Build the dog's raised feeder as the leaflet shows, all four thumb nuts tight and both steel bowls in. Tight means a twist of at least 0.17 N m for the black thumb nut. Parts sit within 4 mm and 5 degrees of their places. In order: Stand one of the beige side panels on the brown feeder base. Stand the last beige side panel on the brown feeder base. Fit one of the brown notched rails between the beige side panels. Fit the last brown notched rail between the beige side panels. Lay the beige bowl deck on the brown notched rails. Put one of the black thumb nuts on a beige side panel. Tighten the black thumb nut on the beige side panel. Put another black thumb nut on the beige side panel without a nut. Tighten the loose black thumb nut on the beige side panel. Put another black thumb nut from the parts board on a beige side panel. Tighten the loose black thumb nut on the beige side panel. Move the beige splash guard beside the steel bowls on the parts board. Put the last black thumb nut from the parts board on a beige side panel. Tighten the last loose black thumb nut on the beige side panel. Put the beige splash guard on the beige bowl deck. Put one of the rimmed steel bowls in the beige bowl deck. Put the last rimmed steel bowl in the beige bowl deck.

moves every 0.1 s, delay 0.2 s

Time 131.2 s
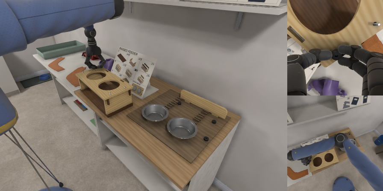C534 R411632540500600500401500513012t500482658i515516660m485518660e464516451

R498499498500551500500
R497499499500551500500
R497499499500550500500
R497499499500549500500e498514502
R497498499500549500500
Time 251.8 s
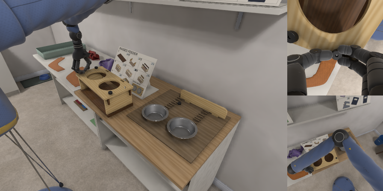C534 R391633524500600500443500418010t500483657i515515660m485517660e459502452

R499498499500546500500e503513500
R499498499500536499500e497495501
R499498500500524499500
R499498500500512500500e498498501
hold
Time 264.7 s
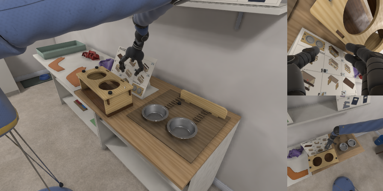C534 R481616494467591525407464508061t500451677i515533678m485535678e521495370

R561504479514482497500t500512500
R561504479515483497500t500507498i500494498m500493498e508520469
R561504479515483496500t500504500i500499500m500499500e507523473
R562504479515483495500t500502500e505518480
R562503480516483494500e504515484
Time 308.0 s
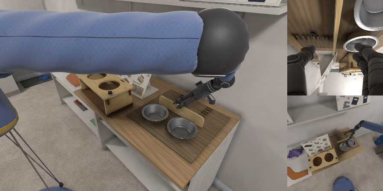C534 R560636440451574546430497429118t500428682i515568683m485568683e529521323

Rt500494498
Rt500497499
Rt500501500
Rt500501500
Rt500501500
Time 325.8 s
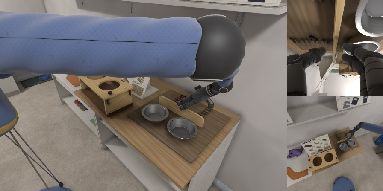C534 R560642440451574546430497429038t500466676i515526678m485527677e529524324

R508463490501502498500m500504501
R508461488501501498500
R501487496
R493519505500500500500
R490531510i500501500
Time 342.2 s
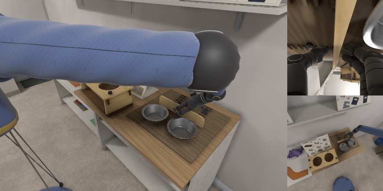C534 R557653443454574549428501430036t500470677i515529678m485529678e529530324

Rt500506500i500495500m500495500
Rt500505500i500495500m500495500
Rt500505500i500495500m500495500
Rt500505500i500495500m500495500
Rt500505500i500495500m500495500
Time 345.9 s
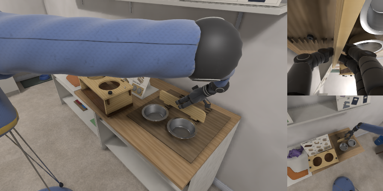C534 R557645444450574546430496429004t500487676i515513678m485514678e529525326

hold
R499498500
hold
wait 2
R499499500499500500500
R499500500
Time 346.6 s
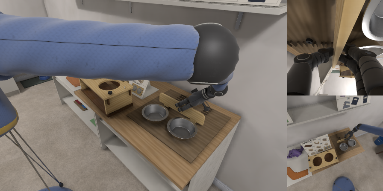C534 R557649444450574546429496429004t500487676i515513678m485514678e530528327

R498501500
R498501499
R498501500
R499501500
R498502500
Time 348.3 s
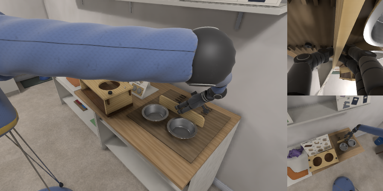C534 R557653444450574545430496429004t500487676i515513678m485514678e529530329

Rt500498500i500502500m500502500
Rt500497500i500503500m500503500
Rt500496500i500504500m500504500
Rt500489500i500509500m500510500
Rt500491500m500508500
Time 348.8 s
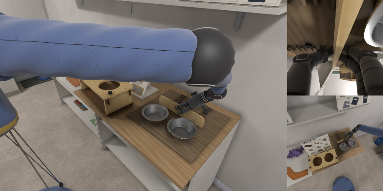C534 R557654444450574545429496429009t500484676i515516678m485516678e529530330

Ri500505500m500505500
hold
Rt500499500
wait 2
R501488496
R504476494
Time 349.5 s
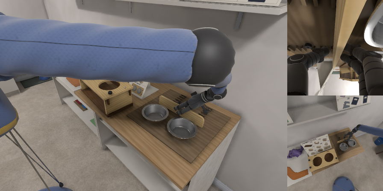C534 R557654444450574545429496429028t500474677i515524678m485525678e529530330

R506466492e499483496
R505464492500499500500
R503468495
R500475499
R499486500
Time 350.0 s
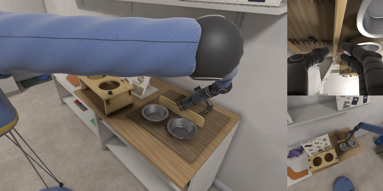C534 R560642441450574545429496429028t500474677i515524678m485525678e529523325

hold
hold
Ri500501500
Rt500491504i500510503m500509503
Rt500472507i500528505m500527505
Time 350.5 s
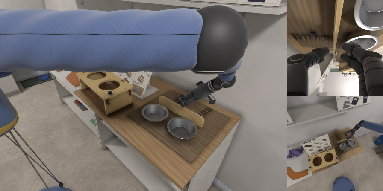C534 R561636441450574545430496429028t500474677i515524678m485525678e529520324

Rt500451504i500552503m500549503
Rt500446497i500553497m500551498
Rt500461493i500536495m500536496
Rt500480494i500520495m500522495
Rt500492497
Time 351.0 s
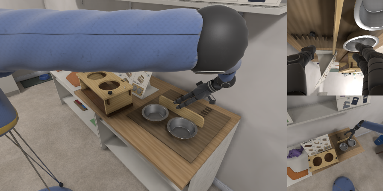C534 R561636440450574545430496429118t500429683i515571683m485568683e529520324

hold
hold
hold
hold
hold
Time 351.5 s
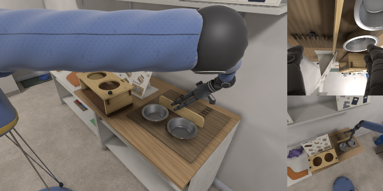C534 R561636440450574545430496429152t500408676i515591678m485590678e529520324

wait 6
Rt500506500i500495500m500495500
Rt500512500i500488500m500488500
Rt500512500
Rt500510499i500490499m500489499
Rt500508500i500490500m500489500
Rt500506500i500489500m500489500
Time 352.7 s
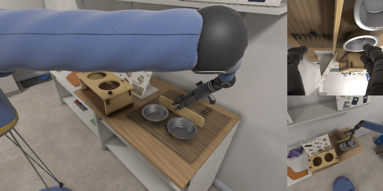C534 R561636440450574545430496429136t500420677i515579679m485578678e529520324

Rt500506500i500489500m500488500
Rt500506500i500489500m500489500
Rt500507500i500489500m500489500
Rt500508500i500489500m500488500
Rt500509500i500489500m500488500
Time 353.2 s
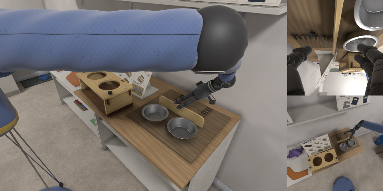C534 R561636440450574545430496429109t500430677i515563678m485561678e529520324

Rt500509500i500488500m500488500
Rt500509500i500488500m500488500
Rt500509500i500488500m500488500
Rt500509500i500488500m500488500
Rt500510500i500488500m500488500
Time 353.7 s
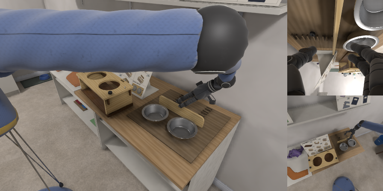C534 R561636440450574545430496429079t500443677i515546678m485544678e529520324

Rt500512500i500488500m500495500
Rt500512500i500494500m500495500
Rt500512500i500495500m500496500
Rt500512500
Rt500503499i500495499m500496499
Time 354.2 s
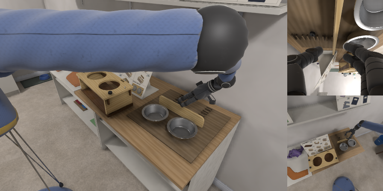C534 R561636440450574545430496429049t500459677i515531678m485531678e529520324

Rt500510497i500490497m500490497
R499496498t500504499i500498499m500498499
R502488495501501499500t500511498i500495499m500494499
R505481491t500499502i500505502m500505502
R506480489502502498500
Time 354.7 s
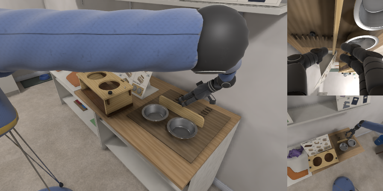C534 R561635440450574545430496429030t500472675i515524677m485524676e529520324

R504486492502502498500i500505501
R498506498
R493522506t500499500
R492525508
R494516506500500499500
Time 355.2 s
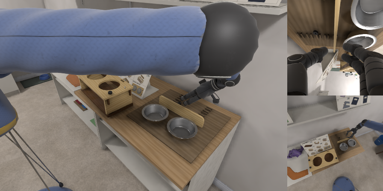C534 R563632437453574548428499431035t500471677i515528678m485528678e529518317

R496506501
R497500499
hold
hold
hold
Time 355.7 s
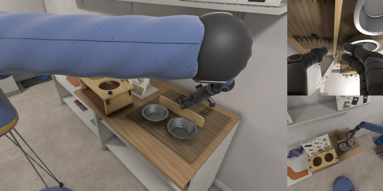C534 R561639439453574548428500430036t500470677i515528678m485528678e529522320

hold
R498500500
R495508502501500500500
R493517505
R492523506
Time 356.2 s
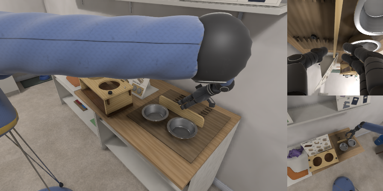C534 R561639439453574548428500430036t500470677i515528678m485528678e529522320

R492523507501500499500
R493520506
R494516504e501510511
R496508502
R497501501
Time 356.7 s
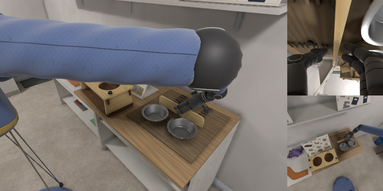C534 R558652443453574549428501430036t500470677i515528678m485528678e529529323

hold
Rt500505500i500496500m500495500
Ri500495500
Rt500505500i500495500m500494500
Rt500505500i500495500m500494500
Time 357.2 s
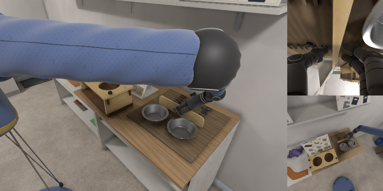C534 R557653443454574549428501430032t500472677i515527678m485526678e529529324

Rt500505500i500495500m500495500
Rt500505500i500495500m500494500
Rt500505500i500495500m500494500
Rt500505500i500495500m500494500
Rt500505500i500495500m500494500
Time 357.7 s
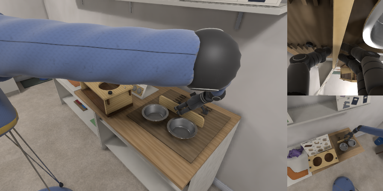C534 R557653443454574549428501430016t500480677i515519678m485518678e529529324

Rt500505500i500495500m500494500
Rt500501500i500495500m500499500
Ri500495500m500500499
Rt500510495i500494497m500491496
Rt500520491i500488494m500484493
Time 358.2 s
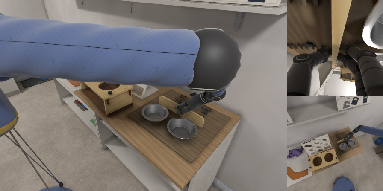C534 R557653443454574549428501430008t500483677i515514679m485513679e529529324

Rt500527487i500482491m500479491
hold
Rt500524488
hold
hold
R498494500
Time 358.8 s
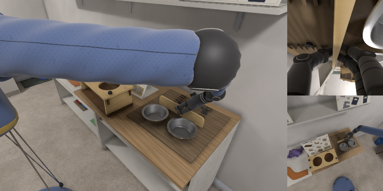C534 R557653443454574549428501430004t500486676i515512678m485512678e529529324

R498489500
R498482499
R499477499
R499471499
R499467500
R499471500
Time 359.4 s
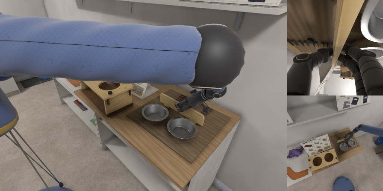C534 R557647443454574549428501430004t500486676i515512678m485512678e529527322

R498479500
R498488500
hold
hold
hold
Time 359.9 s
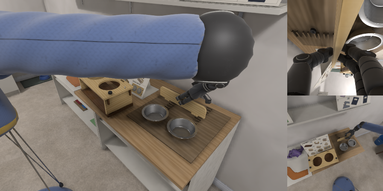C534 R557636443454574549428501430004t500486676i515512678m485512678e529522319

hold
R499505500500498502500
R499513500499497503500
R499520501499497502500
R499520501
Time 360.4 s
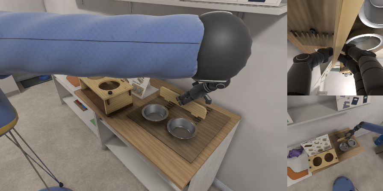C534 R557638443451573548429500429004t500486676i515512678m485512678e529522320

R499518499
R498514499
R498507499
hold
R499498500
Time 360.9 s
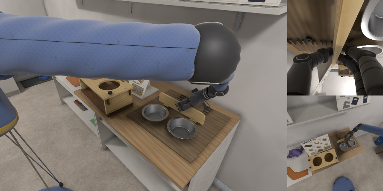C534 R557648443450573546431498428004t500486676i515512678m485512678e529527326

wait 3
R499499499
R499500499500501499500
R499501499
R499501499
R499501500
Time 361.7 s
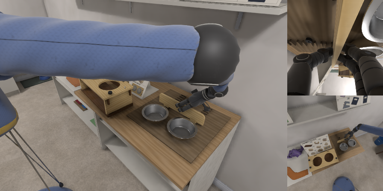C534 R557649443450573547430499428004t500486676i515512678m485512678e529528326

R499502500
R498502500
R498502499
hold
hold
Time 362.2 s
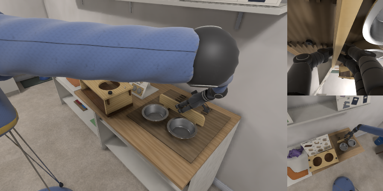C534 R557651443451573547430499428004t500486676i515512678m485512678e529529327

hold
R499500500499500500500
R499502501i500481491
R498502501
R498502500t500518492i500486494m500485494
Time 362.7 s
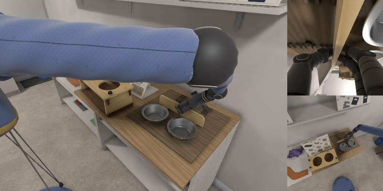C534 R557652443451574546430498428004t500486676i515512678m485512678e529529327

Rt500506497i500495498m500495498
Rt500499500i500501500m500501500
R499499499500500500500t500498500i500502500m500502500
Rt500497500i500503500m500503500
Rt500496500i500504500m500504500
R498498500t500490500i500510500m500511500
